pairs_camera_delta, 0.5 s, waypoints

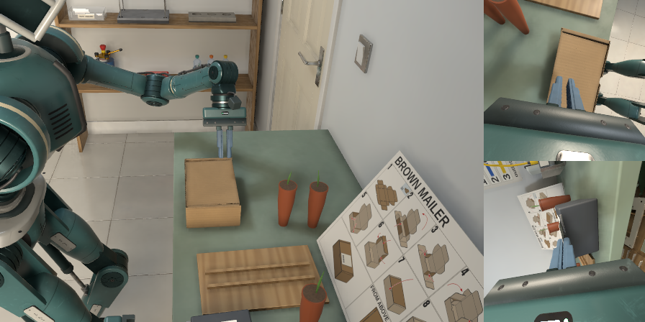R -111 314 741, 96 7 28, -21 83 51, 0. L -45 -20 1150, 1 99 15, -99 3 -13, 10. Base. Camera 1609, 5 -83 -55

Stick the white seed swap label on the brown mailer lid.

R: position x=+10 y=-31 z=-19 rotation rx=-0.3 ry=-0.1 rz=+0.0 grip=+1 | L: position x=+0 y=+0 z=+0 | base forward=+0 left=+0 turn_left=+0.0
